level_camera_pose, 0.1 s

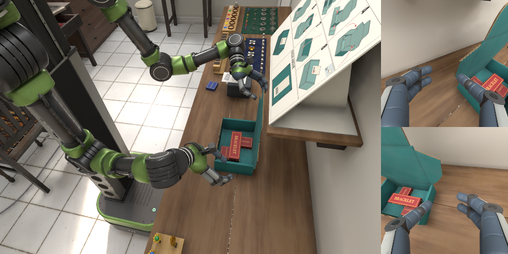R 49 629 364, 74 67 5, 5 1 -100, 47, tips 0 -32 145, 12 32 147, -12 32 147. L 221 628 705, 56 46 -69, -77 0 -63, 47, tips 0 32 145, 12 -32 147, -12 -32 147. Base. Camera 1581, -7 76 65, 100 9 0
R512657341574567505505501400047t500500500i500500500m500500500 L555657426556546431423500437047t500500500i500500500m500500500 B500500500

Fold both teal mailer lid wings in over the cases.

R516657337579560512514501401048t500499500i500501500m500501500 L555657426556546431423500437048m500500499
